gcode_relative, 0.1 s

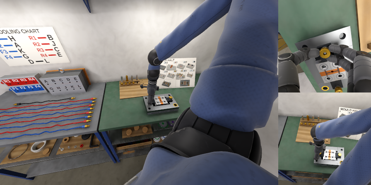R 437 -500 65, 0 0 -100, 57 -82 0, 19, tips 0 -24 158, 15 19 160, -15 16 160. Base. Head -44 40. Camera 115 -67 609, 55 -52 -65, -69 -72 0

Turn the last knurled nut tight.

G91 G1 X0.5 Y0.4 Z-0.2 A-0.3 B-0.3 C-2.3 S0.0
M100 (thumb) 0.0 6.4 -3.1
M100 (index) 0.0 -5.0 -2.3
M100 (middle) 0.0 -5.1 -2.0
